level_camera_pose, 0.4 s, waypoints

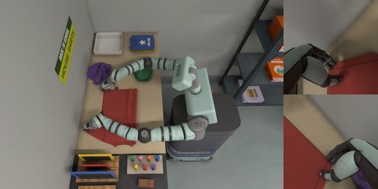R -286 1313 828, 0 100 0, -100 0 0, 24, tips 12 21 104, 18 58 105, 3 58 105. L -369 1313 517, 0 100 0, 100 0 0, 24, tips 13 -21 105, 18 -58 105, 3 -58 105. Base. Camera 2129, -1 86 52, 100 1 0
R428828457500600500400500500024t500500500i500500500m500500500 L408828379500600500600500500024t500500500i500500500m500500500 B500500500

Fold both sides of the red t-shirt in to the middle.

R428829457500600500400500500025 L408830379499600500600501500025t500501500i500499500m500501500 B501500500
